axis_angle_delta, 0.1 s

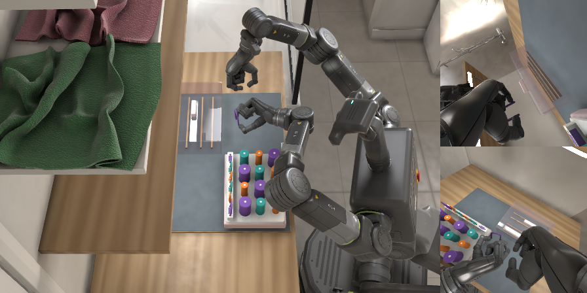R 557 -144 1082, -40 17 -90, 89 31 -33, 5, tips 17 32 106, 18 61 108, 6 43 74, -10 40 66, -22 39 59. L 575 -71 995, 83 49 -25, -51 86 0, 18, tips 17 -24 107, 17 -68 108, 6 -45 63, -10 -43 56, -22 -42 51. Base. Camera 345 879 2328, 16 -53 -83, -97 -24 -3

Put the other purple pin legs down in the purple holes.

right position: 0.0 0.0 0.0; thumb: 0.1 0.0 0.0; index: 0.0 -0.1 0.0; middle: 0.0 0.0 -0.1; little: 0.0 0.0 -0.1
left position: -1.6 -2.6 1.3; rotation: 0.69 -0.04 -0.72 13.9; gripper: 0.3; thumb: -0.1 -0.6 -0.2; index: 0.1 0.8 -0.3; middle: 0.0 0.0 0.0; ring: 0.0 0.0 0.0; little: 0.0 0.0 0.0
base: 0.0 0.0 0.0
